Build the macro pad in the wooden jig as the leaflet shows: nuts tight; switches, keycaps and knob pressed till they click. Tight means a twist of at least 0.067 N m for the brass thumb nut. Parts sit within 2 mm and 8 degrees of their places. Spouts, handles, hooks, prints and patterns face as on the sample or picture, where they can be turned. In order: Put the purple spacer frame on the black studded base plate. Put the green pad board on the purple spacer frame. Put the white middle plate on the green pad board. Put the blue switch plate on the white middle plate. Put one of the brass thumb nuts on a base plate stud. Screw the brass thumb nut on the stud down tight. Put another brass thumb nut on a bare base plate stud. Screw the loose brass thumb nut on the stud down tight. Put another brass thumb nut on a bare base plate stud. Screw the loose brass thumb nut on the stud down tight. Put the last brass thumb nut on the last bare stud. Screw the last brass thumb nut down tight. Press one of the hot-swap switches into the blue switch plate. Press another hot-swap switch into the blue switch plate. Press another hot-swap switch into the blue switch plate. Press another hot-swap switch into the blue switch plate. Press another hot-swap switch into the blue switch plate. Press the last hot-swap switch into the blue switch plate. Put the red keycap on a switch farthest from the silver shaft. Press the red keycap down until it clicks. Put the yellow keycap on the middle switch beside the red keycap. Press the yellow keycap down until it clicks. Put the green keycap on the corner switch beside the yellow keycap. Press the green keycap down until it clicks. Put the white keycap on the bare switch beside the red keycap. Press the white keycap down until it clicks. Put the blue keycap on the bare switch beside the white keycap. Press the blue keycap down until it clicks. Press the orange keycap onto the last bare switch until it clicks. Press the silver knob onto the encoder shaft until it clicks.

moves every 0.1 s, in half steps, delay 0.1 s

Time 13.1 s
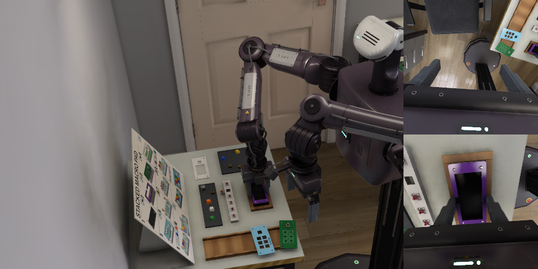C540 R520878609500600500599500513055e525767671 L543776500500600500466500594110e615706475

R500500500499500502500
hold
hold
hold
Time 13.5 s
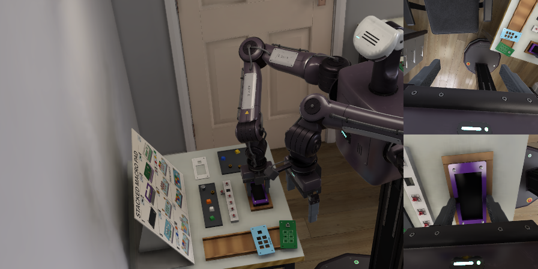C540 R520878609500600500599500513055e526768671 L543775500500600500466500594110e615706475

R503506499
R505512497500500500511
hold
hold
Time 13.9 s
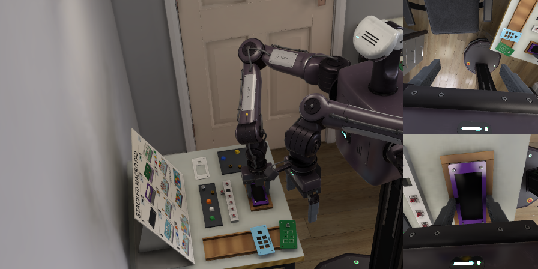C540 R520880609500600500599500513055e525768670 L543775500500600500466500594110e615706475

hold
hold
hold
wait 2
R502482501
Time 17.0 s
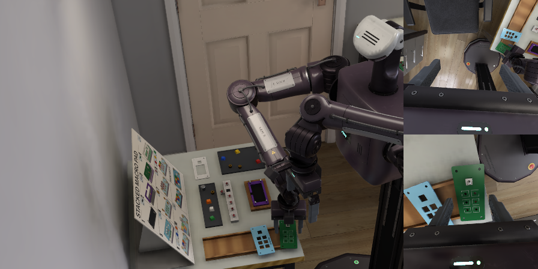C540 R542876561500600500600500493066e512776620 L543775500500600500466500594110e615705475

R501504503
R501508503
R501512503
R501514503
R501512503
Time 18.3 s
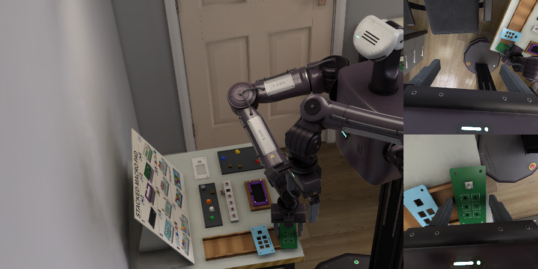C540 R542880561501600500600499493066e512778621 L543775500500600500466500594110e615705475

hold
hold
hold
R501480503e499484497
R499462510
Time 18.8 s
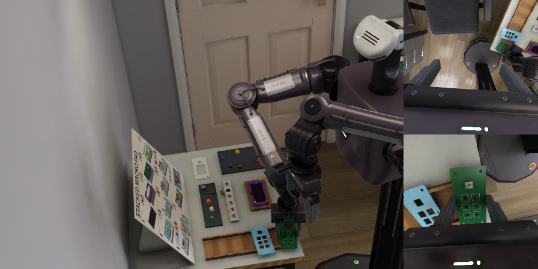C540 R542880561501600500600499493055e512778621 L543775500500600500466500594110e615705475

R488454532500496500500
R474454561500492500500
R463468589500490500500
R458490606500490500500e514470616
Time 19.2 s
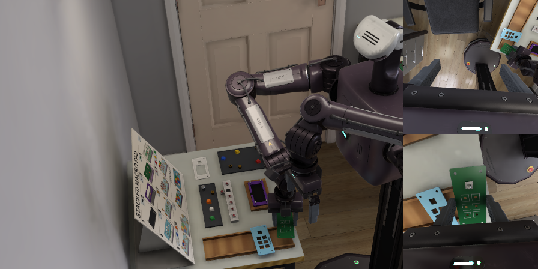C540 R540872566500600500600500496055e511771629 L543776500500600500466500594110e615705475

R454500611500488500500
R454500611502488501500
R455500609502488501500
R457502602500488500500
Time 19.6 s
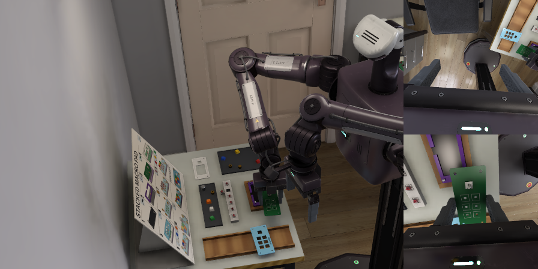C540 R529869592500600500600500505055e517766656 L543775500500600500466500594110e615705475

R468512580500490500500e545496571
R478524556501494503500e525498535
R487524527e509506511
R498518508e501512503
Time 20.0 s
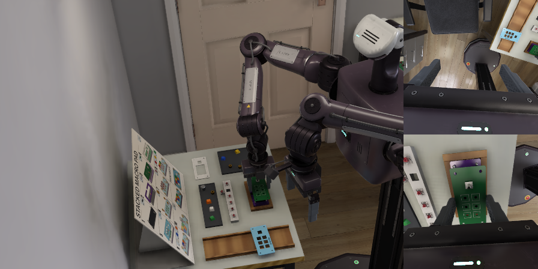C540 R521872609501600499599500512055e527765673 L543775501500600500466500594110e615705475

R502510501e498510499
R501502498500500500500e498506499
Re498504499
hold
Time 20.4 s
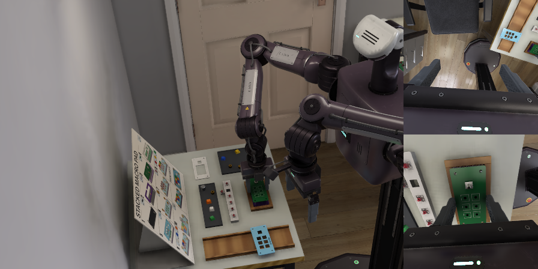C540 R520875611500600500599500512055e528767674 L543775500500600500466500594110e615705475

hold
hold
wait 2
R503498497
hold
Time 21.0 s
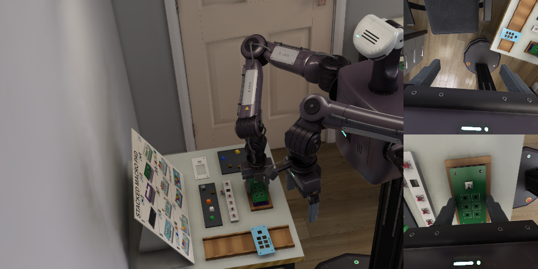C540 R520875611500600500599500512055e528767674 L543775500500600500466500594110e615705475

hold
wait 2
R504502501
R504512501
R502518501
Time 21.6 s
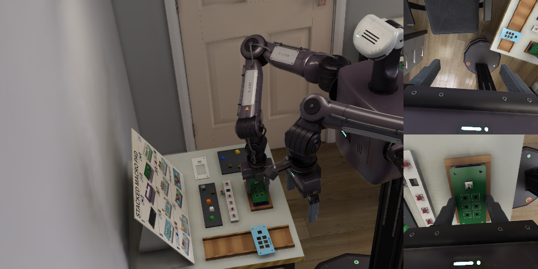C540 R520875611500600500599500513055e527767673 L543775500500600500466500594110e615705475

hold
R501504498
hold
hold
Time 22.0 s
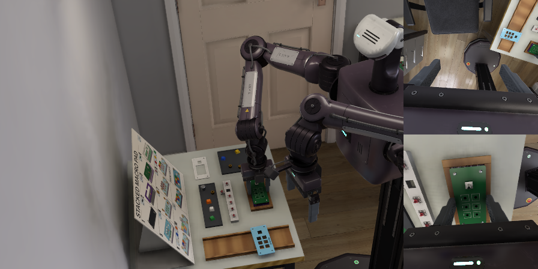C540 R520877611500600500599500512055e527768673 L543775500500600500466500594110e615705475

R498504499
R496502499
R496504499
hold
R500500500
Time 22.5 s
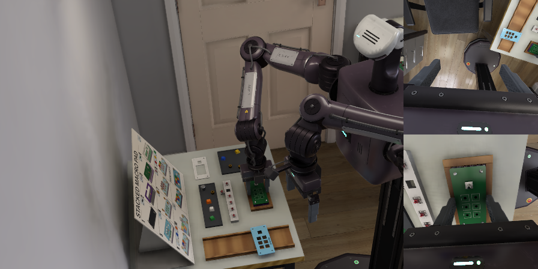C540 R520878610500600500599500513055e527768672 L543776500500600500466500594110e615705475

hold
hold
hold
R502502501
R504504501500500500511
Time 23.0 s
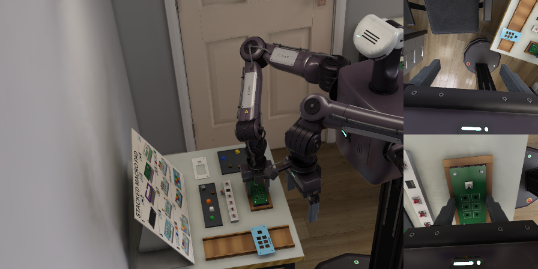C540 R520878610500600500599500513055e527768672 L543775500500600500466500594110e615705475

hold
hold
hold
hold
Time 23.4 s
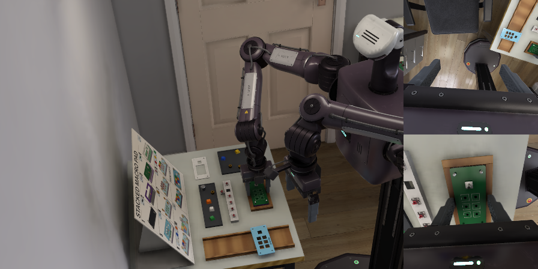C540 R520879611500600500599500513066e527768672 L543775500500600500466500594110e615705475

hold
R503484499
R499466502
R486448512
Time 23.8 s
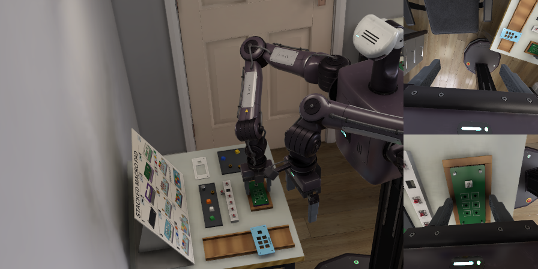C540 R520876611500600500599500513066e527768673 L543775500500600500466500594110e615705475

R468442528
R443458547
R422482561500498500500e522486522
R413496569e512490510
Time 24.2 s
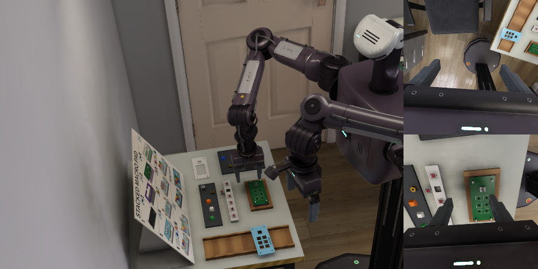C540 R510867618500600500599500513066e533764679 L543775500500600500466500594110e615705475

R411498570
R413498569
R413498569
R413498569
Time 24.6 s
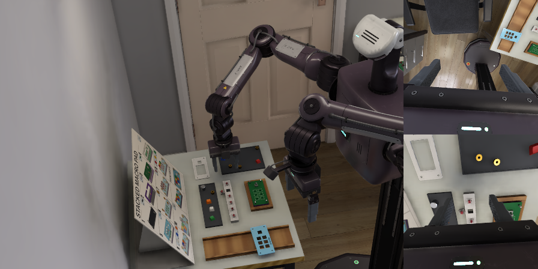C540 R490867634501600500599499513066e535763682 L543775500500600500466500594110e615705475

R414500567
R420516561e466502468
R431532552501498503500e463508459
R458542533e469516465
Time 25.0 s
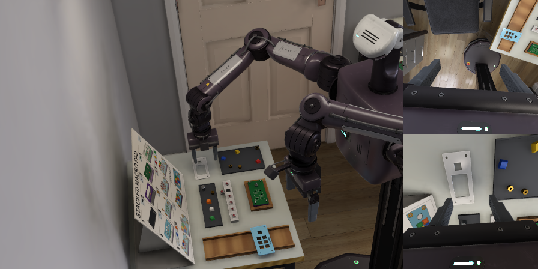C540 R471869648501600499599499514066e531763677 L543775500500600500466500594110e615705475

R485548514
R501536504
R504520499
R503508499
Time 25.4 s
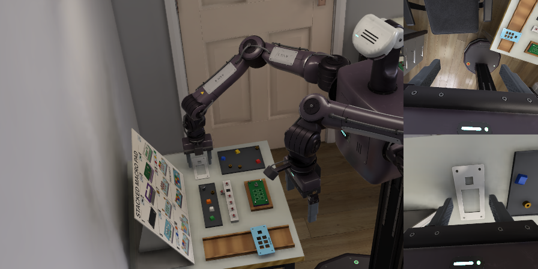C540 R467878652500600500599500514066e526767672 L543775500500600500466500594110e615705475

hold
hold
R503502499
R503506499
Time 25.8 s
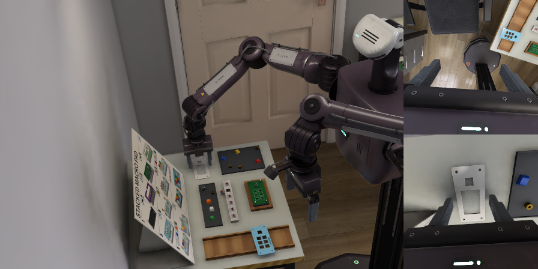C540 R467879652500600500599500514066e526767671 L543775500500600500466500594110e615705475

R503510499
R503512499
R503510499
R503506499e495514494
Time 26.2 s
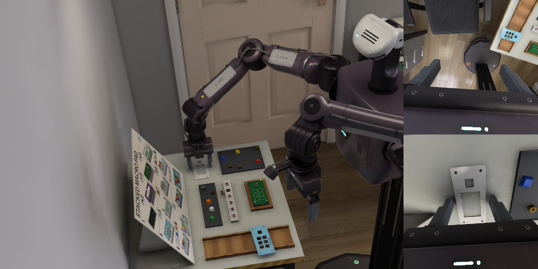C540 R467882652500600500599500514066e525769670 L543775500500600500466500594110e615705475

Re499512497
hold
hold
R503498499500500500481
hold
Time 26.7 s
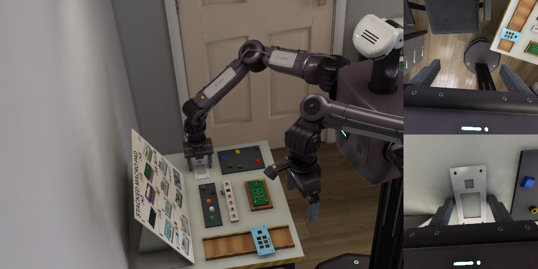C540 R467883652500600500599500514066e525770671 L543775500500600500466500594110e615705475

hold
hold
hold
hold
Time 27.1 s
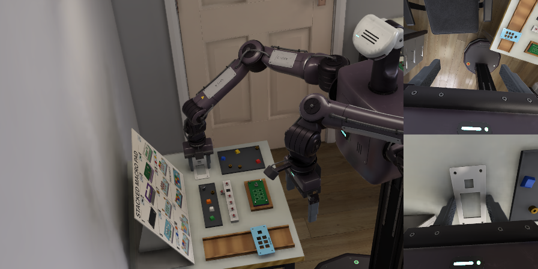C540 R467883652500600500599500514055e525770670 L543775500500600500466500594110e615705475

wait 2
R502480501
R505460497
R522440484
R543432470
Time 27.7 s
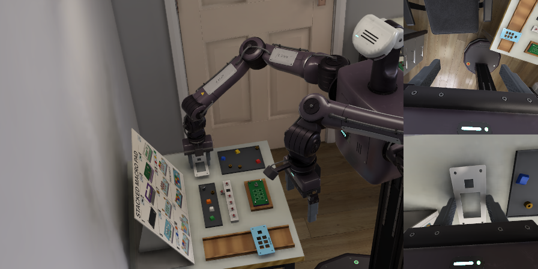C540 R467877651500600500599500514055e527768672 L543775500500600500466500594110e615705475

R569452448
R589480430500502500500
R600496423
R600498423
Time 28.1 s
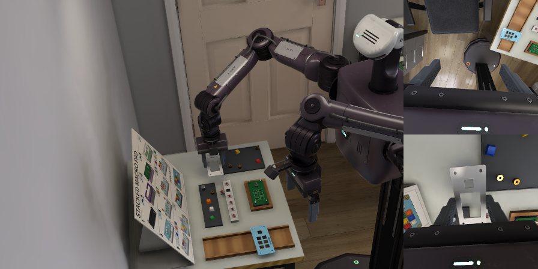C540 R481869641499600500599501514055e534765680 L543775500500600500466500594110e615705475

R600498423e496498499
R598500422
R598500424
R594502429
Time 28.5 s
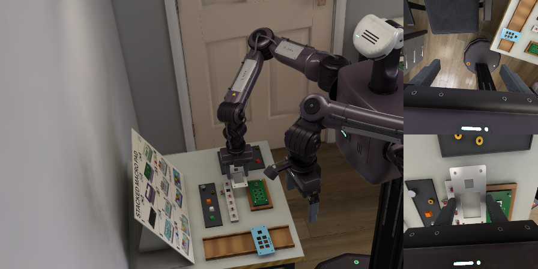C540 R503869624499600500599501514055e534765681 L543775500500600500466500594110e615705475

R577510443
R553520460501502498500
R528524479
R511520493
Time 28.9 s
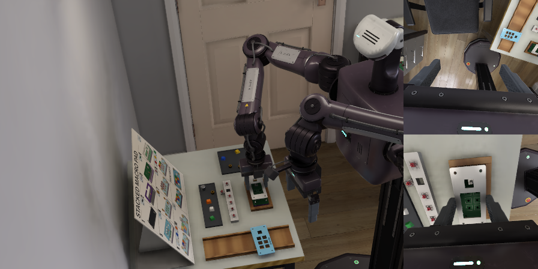C540 R520872610500600501599500513055e529768675 L543775500500600500466500594110e615705475

R503510499
hold
hold
R502498501
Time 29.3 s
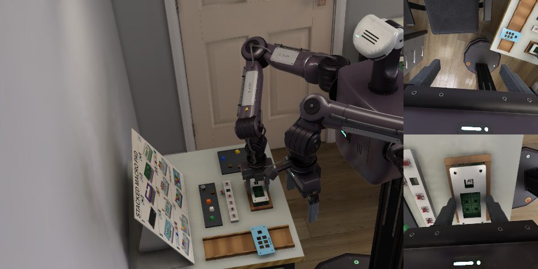C540 R520875610500600500599500513055e528769674 L543775500500600500466500594110e615705475

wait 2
R502500501
R502504501
R502512501
R502516501e494502494
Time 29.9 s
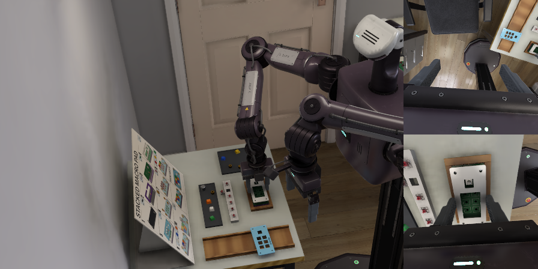C540 R520875610500600500599500513055e528769674 L543775500500600500466500594110e615705475

R502510501e494498494
hold
hold
hold
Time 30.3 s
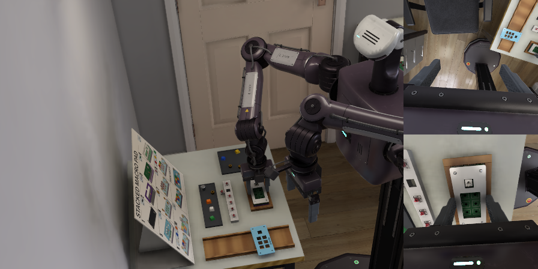C540 R520877610500600500599500513055e527769673 L543775500500600500466500594110e615705475

R500504500
R498502499
hold
R500504500
R500502500499500502500
hold
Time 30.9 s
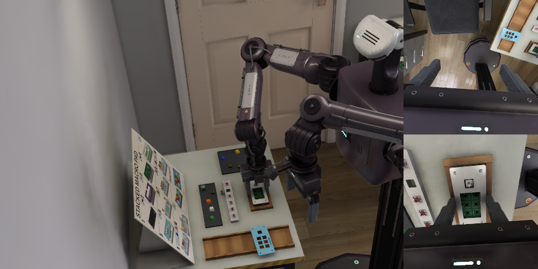C540 R520878610501600500599499513055e527770673 L543775500500600500466500594110e615705475

hold
R503500499
R504502499500500500511
hold
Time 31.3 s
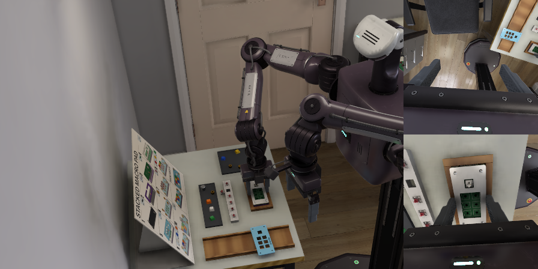C540 R520878610500600500599500513055e527770673 L543775500500600500466500594110e615705475

hold
hold
hold
hold
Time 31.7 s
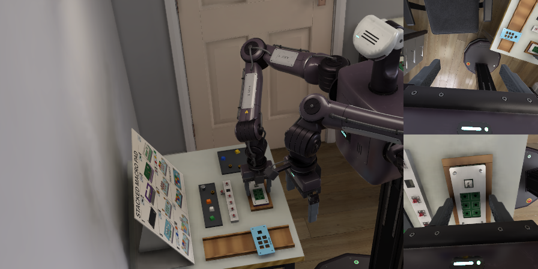C540 R520878610500600500599500513066e527770673 L543775500500600500466500594110e615705475

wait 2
R503482499
R502462494
R501448469
R503444438500498500500
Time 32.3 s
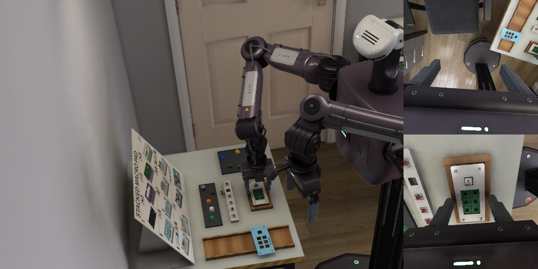C540 R520874610500600500599500513066e528769674 L543775500500600500466500594110e615705475

R501462406500496500500
R500486382500496500500e438498386
R500498374e444504371
R500500374500496500500e459508372
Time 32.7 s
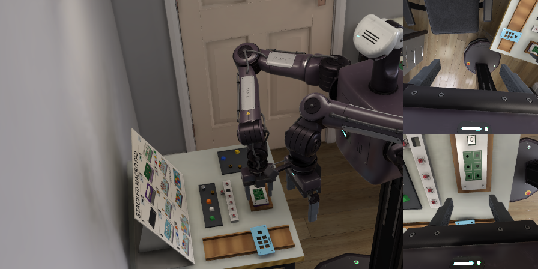C540 R520866591500600500599500515066e518767657 L543775500500600500466500594110e615705475

R503502377
R503506385499496502500
R502526415
R502540448
